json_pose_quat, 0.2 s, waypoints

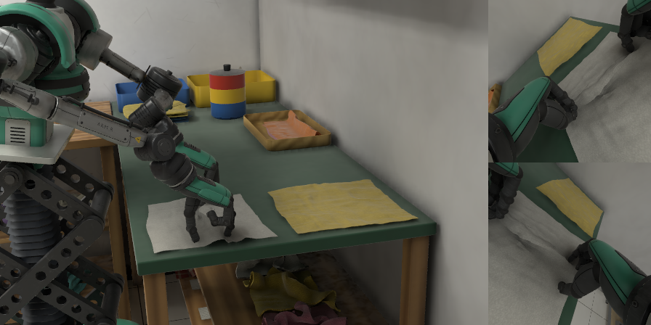R 401 -358 15, -2 4 -100, 97 25 -1, 32, tips 15 14 124, 15 79 125, 6 43 74, -10 40 66, -22 39 59. L 386 -177 14, 1 -5 -100, -100 2 -1, 0, tips 15 -35 123, 21 -44 124, 4 -49 124, -13 -47 122, -28 -49 109. Base. Camera 384 -1512 533, 7 95 -31, 100 -9 -4
{"right": {"position": [0.401, -0.358, 0.015], "rotation": [0.021, -0.612, -0.791, -0.011], "gripper": 0.032, "thumb": [0.015, 0.014, 0.124], "index": [0.015, 0.079, 0.125], "middle": [0.006, 0.043, 0.074], "ring": [-0.010, 0.040, 0.066], "little": [-0.022, 0.039, 0.059]}, "left": {"position": [0.386, -0.177, 0.014], "rotation": [0.014, 0.700, -0.714, 0.020], "gripper": 0.000, "thumb": [0.015, -0.035, 0.123], "index": [0.021, -0.044, 0.124], "middle": [0.004, -0.049, 0.124], "ring": [-0.013, -0.047, 0.122], "little": [-0.028, -0.049, 0.109]}, "base": [0.000, 0.000, 0.000]}

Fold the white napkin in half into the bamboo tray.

{"right": {"position": [0.400, -0.358, 0.011], "rotation": [0.022, -0.612, -0.791, -0.011], "middle": [0.006, 0.044, 0.075], "little": [-0.021, 0.039, 0.059]}, "left": {"position": [0.386, -0.176, 0.011], "rotation": [0.014, 0.701, -0.713, 0.018], "thumb": [0.015, -0.040, 0.122], "index": [0.020, -0.041, 0.123], "middle": [0.004, -0.048, 0.124]}}
